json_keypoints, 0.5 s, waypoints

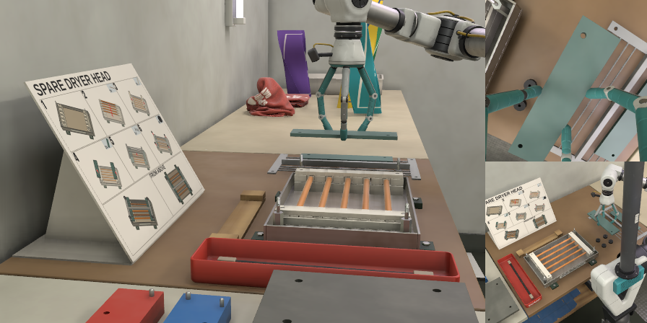R 474 -287 85, 1 0 -100, 3 -100 0, 69, tips 0 -46 200, 33 19 199, -33 19 199. Camera 368 1149 325, 22 -95 -21, -97 -23 0
{"arm": {"points": [473.1, -286.3, 205.0, 472.2, -242.2, 84.9, 475.3, -330.8, 85.1], "thumb": [0.0, -46.3, 199.6], "index": [32.8, 19.2, 199.2], "middle": [-32.6, 19.4, 199.3]}}

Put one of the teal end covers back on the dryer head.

{"arm": {"points": [457.6, -65.0, 211.1, 456.6, -28.2, 91.1, 459.1, -101.5, 91.1], "thumb": [0.0, -30.8, 197.8], "index": [29.7, 8.7, 198.0], "middle": [-29.1, 8.2, 198.0]}}
